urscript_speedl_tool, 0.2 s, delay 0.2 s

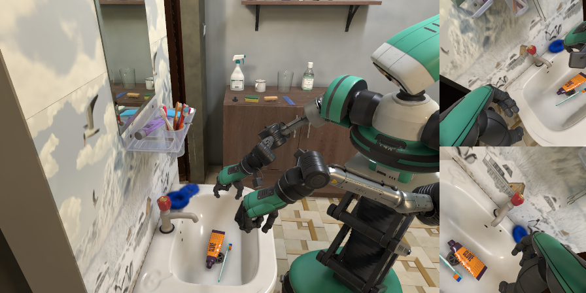R 27 641 798, -2 98 19, -100 -4 7, 34, tips 15 13 124, 15 80 125, 6 44 74, -10 40 66, -21 40 59. L 91 517 524, -1 100 0, 98 1 -20, 25, tips 15 -27 124, 23 -66 126, 6 -67 126, -10 -41 66, -21 -39 59. Camera 1503, 0 48 88, 100 0 0

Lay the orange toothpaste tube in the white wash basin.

halt
